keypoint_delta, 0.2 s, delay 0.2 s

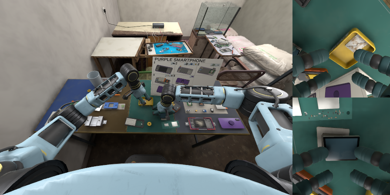R 104 581 278, 0 100 0, -100 0 -7, 30, tips 19 -23 109, 19 24 109, -19 19 108, -19 -19 108. L -24 509 338, 23 97 0, -61 14 78, 29, tips 19 23 109, 19 -22 109, -19 -22 109, -19 23 109. Base. Head 0 55. Camera 593, 0 82 57, 100 0 0

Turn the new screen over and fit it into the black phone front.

R507434499452502498483492501t500504498i500494497m500498499r500501499 L468499480553492480579456519t500499500i500500500m500500500r500500500 B500500500
